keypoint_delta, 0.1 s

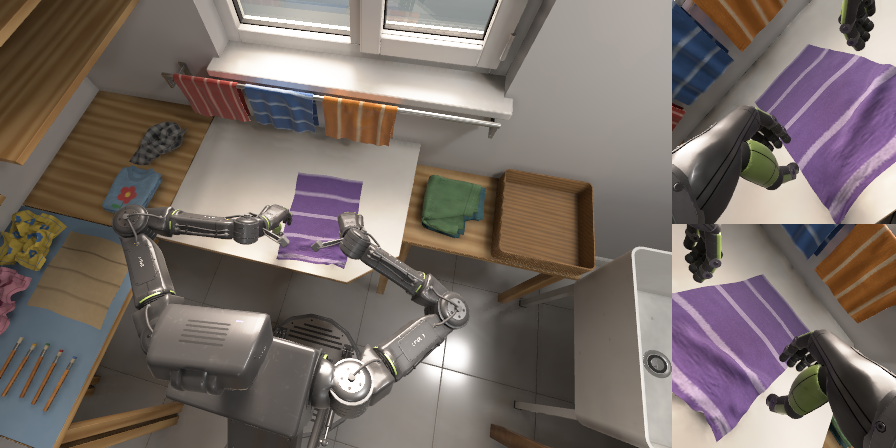R -35 1008 389, -1 100 1, -13 -1 99, 50, tips 15 14 124, 21 79 125, 4 79 125, -13 80 122, -28 82 109. L -243 1014 420, 0 100 -1, -42 -1 -91, 30, tips 15 -24 124, 21 -69 125, 4 -69 125, -12 -70 121, -27 -72 109. Base. Camera 1887, -6 92 39, 100 7 0

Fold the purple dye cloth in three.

R498500505496500495506500505t500500500i500500500m500499500l500499500 L501500504499500496503500504t500501500i500500500m500500500r500500500l499500500 B500500500
